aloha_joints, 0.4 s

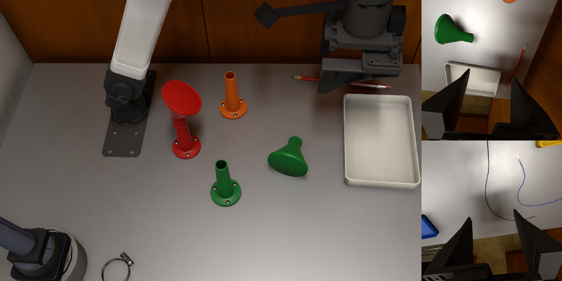R joints 1 23 76 80 90 1, 397 -295 125, 3 -1 -100, 0 100 -1, 75. L joints 1 25 72 83 89 -3, 396 292 128, -1 -1 -100, 7 100 -1, 75. Camera 329 -197 675, -14 54 -83, 99 10 -10
[0.022, 0.437, 1.263, 1.451, 1.557, -0.045, 1.00, 0.016, 0.401, 1.323, 1.392, 1.577, 0.018, 1.00]

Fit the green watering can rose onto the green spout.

[0.163, 0.426, 1.320, 1.450, 1.572, -0.327, 1.00, 0.015, 0.401, 1.323, 1.392, 1.577, 0.018, 1.00]
